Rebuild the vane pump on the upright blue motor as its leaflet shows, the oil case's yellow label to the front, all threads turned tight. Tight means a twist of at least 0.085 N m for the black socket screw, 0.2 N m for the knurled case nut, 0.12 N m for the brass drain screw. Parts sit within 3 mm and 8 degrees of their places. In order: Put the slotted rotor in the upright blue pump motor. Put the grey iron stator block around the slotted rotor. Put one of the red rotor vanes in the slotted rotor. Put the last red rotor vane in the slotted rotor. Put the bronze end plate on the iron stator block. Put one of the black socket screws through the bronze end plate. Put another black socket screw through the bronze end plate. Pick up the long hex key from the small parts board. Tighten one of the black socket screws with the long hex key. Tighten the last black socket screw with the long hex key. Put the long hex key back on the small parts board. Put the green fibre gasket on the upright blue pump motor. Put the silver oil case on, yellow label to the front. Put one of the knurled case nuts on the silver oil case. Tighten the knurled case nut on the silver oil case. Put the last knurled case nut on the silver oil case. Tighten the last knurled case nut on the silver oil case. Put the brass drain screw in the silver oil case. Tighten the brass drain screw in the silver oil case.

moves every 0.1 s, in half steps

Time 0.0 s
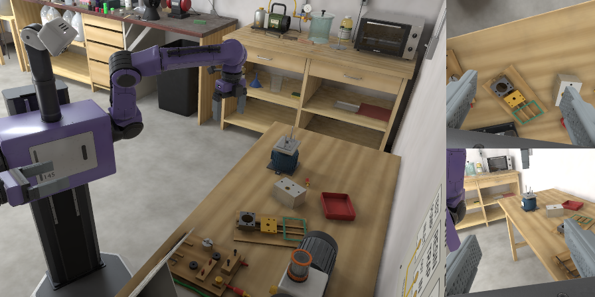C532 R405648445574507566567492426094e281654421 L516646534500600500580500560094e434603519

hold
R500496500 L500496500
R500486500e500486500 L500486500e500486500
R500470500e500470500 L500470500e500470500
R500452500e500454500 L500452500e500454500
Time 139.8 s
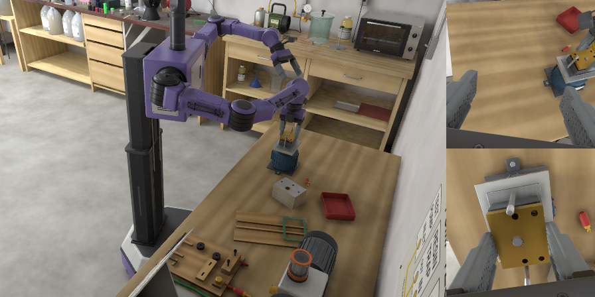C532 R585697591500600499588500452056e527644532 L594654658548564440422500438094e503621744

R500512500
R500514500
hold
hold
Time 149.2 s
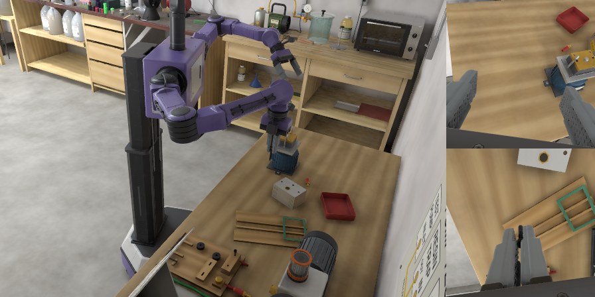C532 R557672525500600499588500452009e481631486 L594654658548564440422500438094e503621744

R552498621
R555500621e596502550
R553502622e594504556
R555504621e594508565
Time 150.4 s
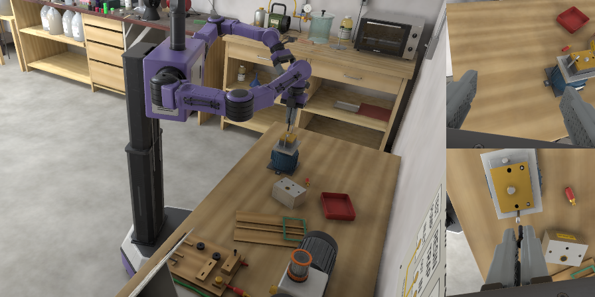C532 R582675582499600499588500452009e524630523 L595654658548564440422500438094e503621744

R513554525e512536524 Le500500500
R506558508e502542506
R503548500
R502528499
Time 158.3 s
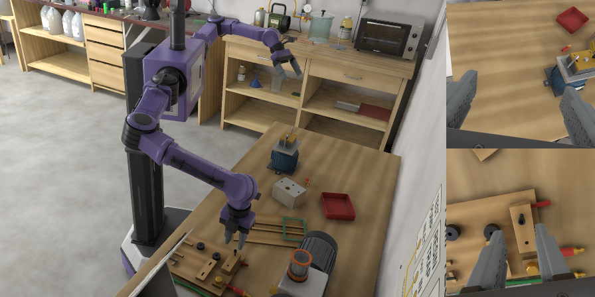C532 R523714450500600500588500452034e449636483 L594654658548564440422500438094e503621744

R503524497
R503538497
R503546497
R502542499
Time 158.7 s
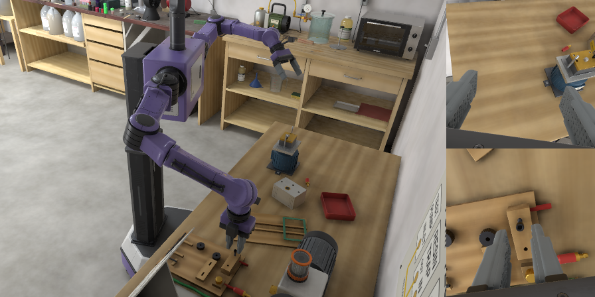C532 R524719450500600499588500452026e451637483 L594654658548564440422500438094e503621744

R500532500
R500518500
hold
hold
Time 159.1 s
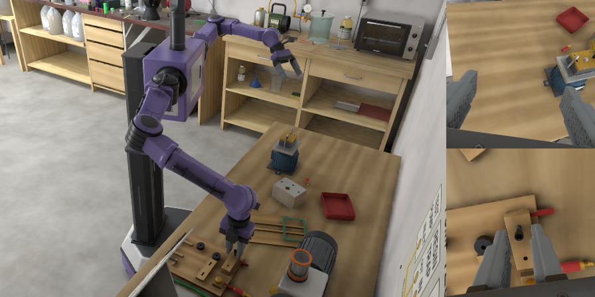C532 R524723450500600499588499452026e453637483 L594654658548564440422500438094e503621744

hold
R500500500500500500474
hold
hold
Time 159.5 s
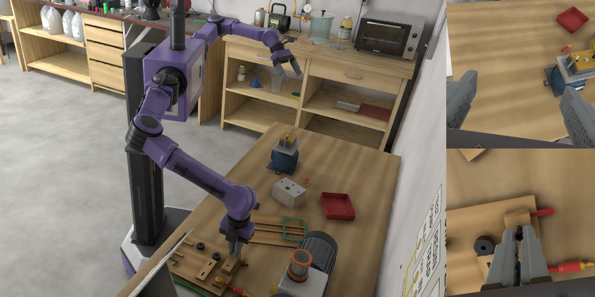C532 R524723450500600499588499452009e453637483 L594654658548564440422500438094e503621744

hold
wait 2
R498480501
R500460503
R502438506
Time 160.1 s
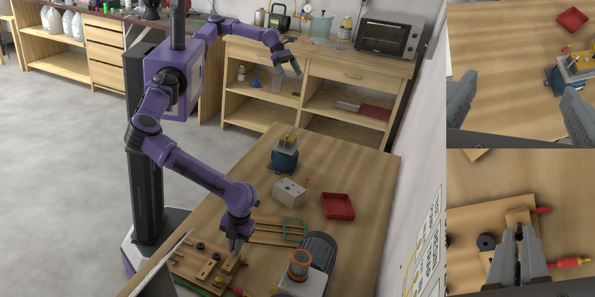C532 R524719450500600499588499452009e452637483 L594654658548564440422500438094e503621744

R507428515
R517434538
R527444563
R539456590
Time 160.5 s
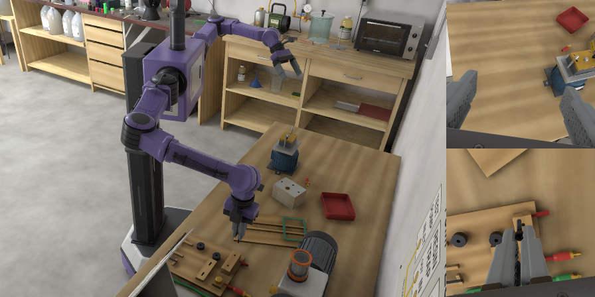C532 R527709457500600499588499452009e449636483 L594654658548564440422500438094e503621744

R548458604
R551460614
R552460615
R551460617
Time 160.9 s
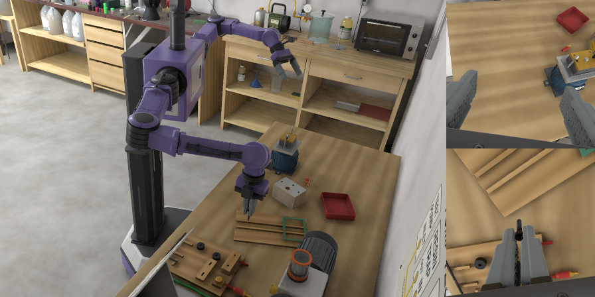C532 R536701476500600499588499452009e452635483 L594654658548564440422500438094e503621744

R551458617
R550456615
R551452614
R550450612
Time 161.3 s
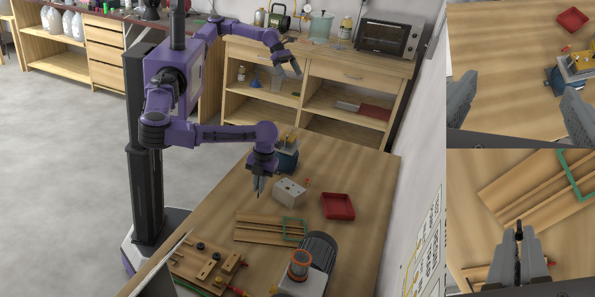C532 R545694496500600499588499452009e461634482 L594654658548564440422500438094e503621744

R550448612e573490506
R549446611e577490511
R549444611e581490516
R549442611
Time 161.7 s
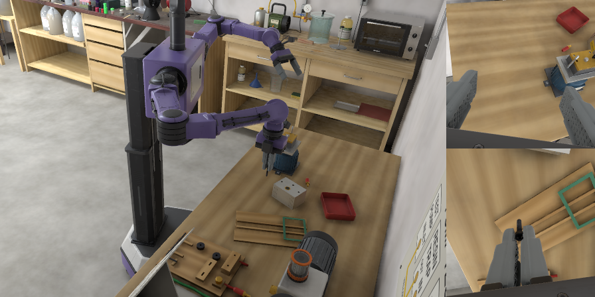C532 R553684516500600499588499452009e474632484 L594654658548564440422500438094e503621744

R549442611
R549442608
R550444609
R550452612
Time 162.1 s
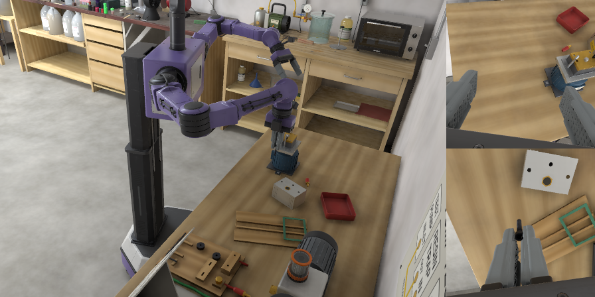C532 R562674535500600499588500452009e489628490 L594654658548564440422500438094e503621744

R551462617
R552472618
R553482620503500500500e590494573
R553494620e584500578
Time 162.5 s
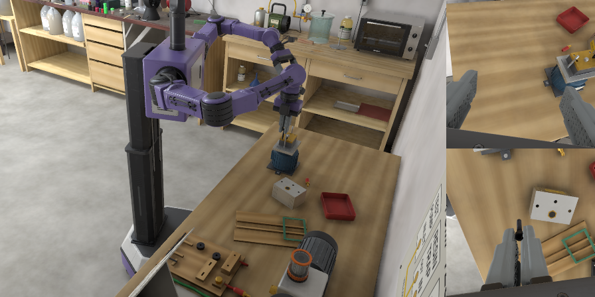C532 R571669555499600499588500452009e506624501 L594654658548564440422500438094e503621744

R552506621e582510585
R553512620
R553516620
R553520620
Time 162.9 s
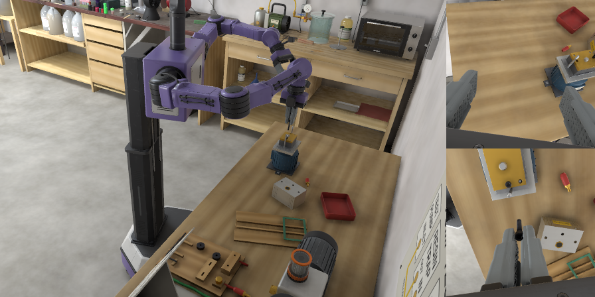C532 R579671574499600500588501452009e519625516 L594654658548564440422500438094e503621744

R552522615
R545524600
R537530581
R525544552
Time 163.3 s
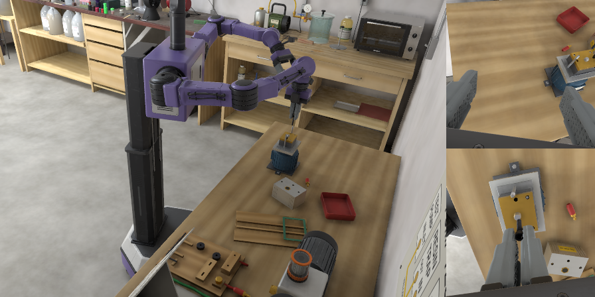C532 R588675594499600500588501452009e528626534 L595654658548564440422500438094e503621744

R515558527
R506560508
R503550500
R499530498
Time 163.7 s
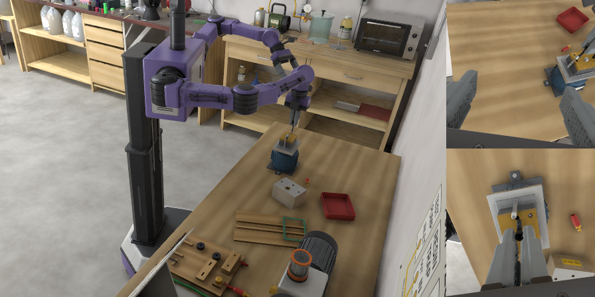C532 R589684596499600500588501452009e529631538 L594654658548564440422500438094e503621744

R499514498
hold
hold
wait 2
R498500501
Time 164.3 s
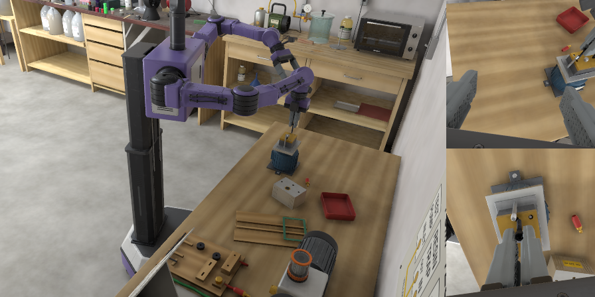C532 R589686596500600500588500452009e529632537 L594654658548564440422500438094e503621744

R496502501497500500500
R494506502
R496510501
R498512501
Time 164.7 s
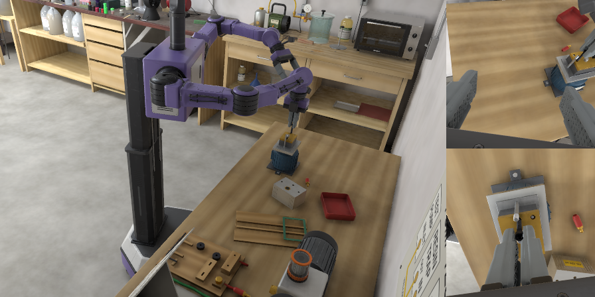C532 R588687596500600499588500452009e529632537 L594654658548564440422500438094e503621744

R500514500
R502514499
R500512500
R500512500
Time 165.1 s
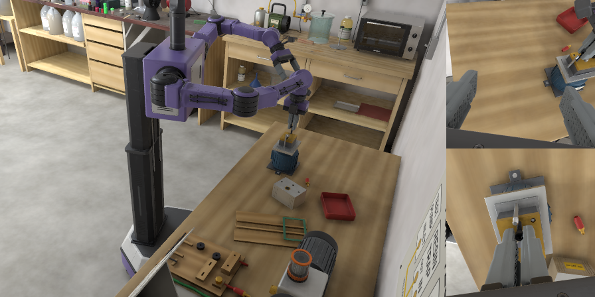C532 R589689596500600499588500452009e529634538 L594654658548564440422500438094e503621744

R500512500
R499514498
R499514498
R500514500
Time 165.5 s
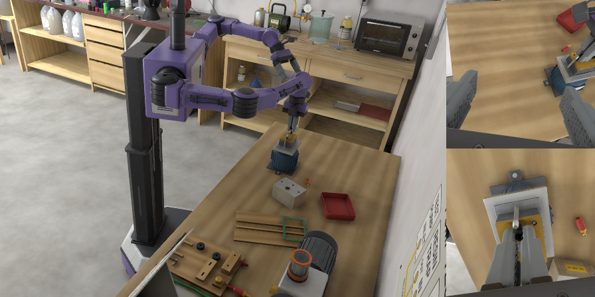C532 R588692596500600499588500452009e529635537 L594654658548564440422500438094e503621744

R500512500
R500512500
R500512500
R500512500
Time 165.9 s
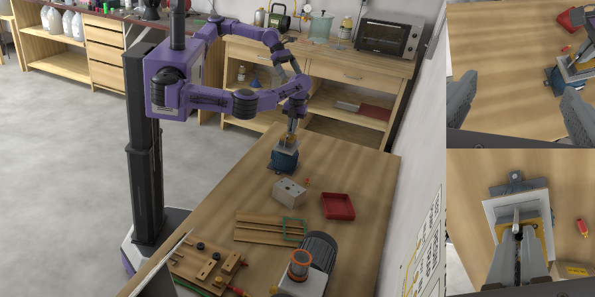C532 R588694596500600499588500452009e529636538 L594654658548564440422500438094e503621744

R500512500
R502514499
R502512499
R502508499
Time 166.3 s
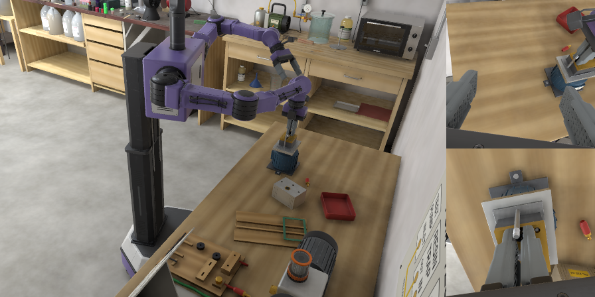C532 R588696596499600499588501452009e529637538 L594654658548564440422500438094e503621744

R503504497
hold
hold
R502500499500500500500
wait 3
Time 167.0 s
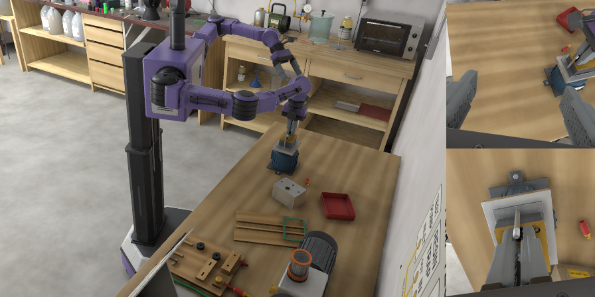C532 R588696596499600499588500452009e529637538 L594654658548564440422500438094e503621744

R500500500
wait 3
R500500500500500500511 L490498501498496510500
R502498499 L479498500494490521500e500516503
R502484499 L460496499488484539500e498522504
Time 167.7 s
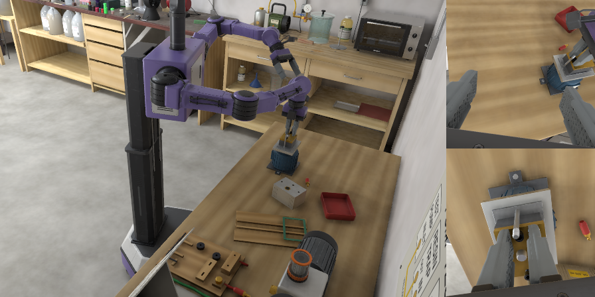C532 R588696596499600499588500452020e529637538 L593653658546566440423495436094e503622744

R500464497502502499500 L446494501485478554460e501528504
R496444493502506499500 L438490500482474562460e497524505
R489436481500514497500 L436490499481474561460e498526504
R478444456502530496500 L445490497481478552469e494522505
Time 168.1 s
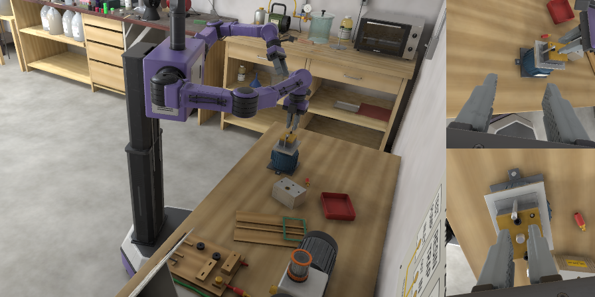C532 R587687594500600500585499448020e529633536 L582652658530573438443462428038e503627745

R463456432505546493510 L453492497482482544500e495520504
R453466406506562492500 L459492498482482541500e493520504
R444470393507572489500 L455490496481482542500
R440472386507576489500 L446486495474478550500
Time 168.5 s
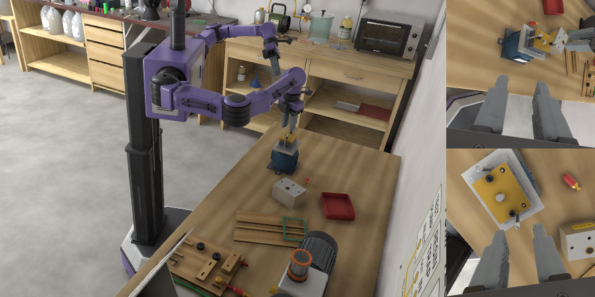C532 R581681581506600502565498424030e521633518 L576651658520572433461444428030e501631746

R439474384507578489500 L439484496470476554500
R438480385507578489500 L439484496467474554500
R435486385505578491500 L446486495470478549500
R430496386504578489500 L461488497476482536500
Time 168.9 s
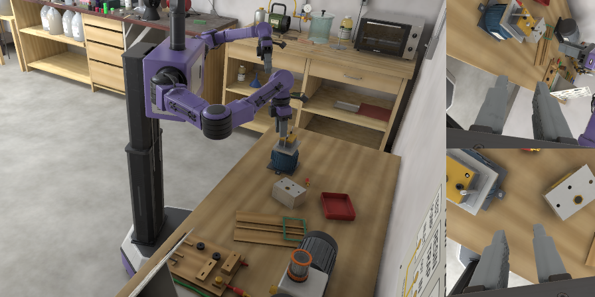C532 R569677559515599501518498402030e506634500 L565648657509562422495422438030e496640747

R428504386501578489500e391516427 L472492498482488525500e483526499
R425516388499576490500 L486496499489494515500e487516500
R423524390497574490500
R420532392495572491500
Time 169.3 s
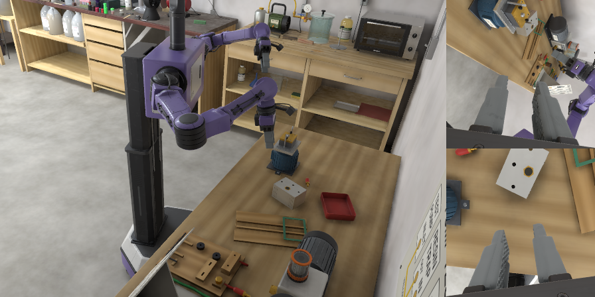C532 R556679540521597493473499404030e486637488 L562647657506557418505418443030e494644747

R417538395495572491500 L500500500
R415542396495570491500
R414542397492570491500
R414542400492568491500
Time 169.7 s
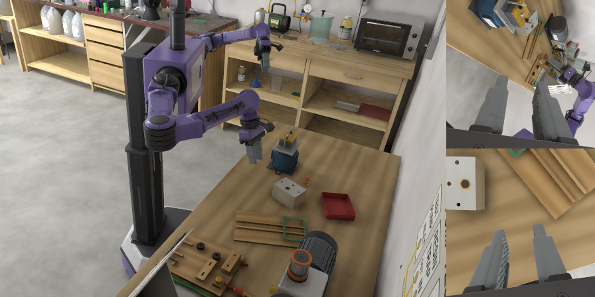C532 R541686522522596480436499423030e465636483 L562647657506557418505418443030e494644747

R410542403492568494500
R409542404492566494500
R405542405492566496500
R402540408489564496500
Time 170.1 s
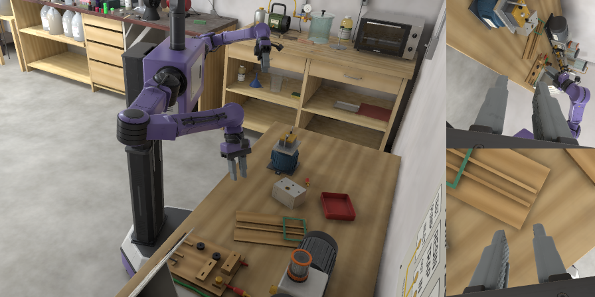C532 R525694505515594469411499454030e445633484 L562647657506557418505418443030e494644747

R400538409490564498500e411472525
R398538413489562499500e421468527
R397536414490562501500
R395536416488562502500
